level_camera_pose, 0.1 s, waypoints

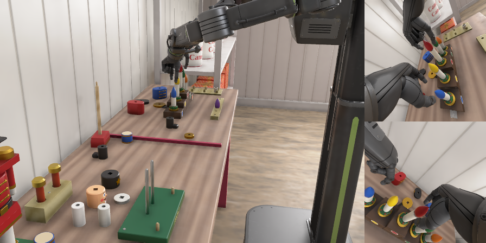R -7 317 1587, 0 100 0, -97 0 24, 24, tips 12 14 105, 13 65 105, 5 37 62, -8 33 56, -18 33 50. L -31 343 1458, 0 100 0, 38 0 -93, 22, tips 13 -15 105, 13 -63 105, 5 -36 62, -8 -34 55, -18 -32 50. Base. Camera 507, 0 34 94, 100 -1 0
R498579647500600500403500524024t500500500i500500500m500500500r500500500l500500500 L492586614500600500538500407022t500500500i500500500m500500500r500500500l500500500 B500500500

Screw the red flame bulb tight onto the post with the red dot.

R495580647500600499402500519025l501500500 Lr500500499
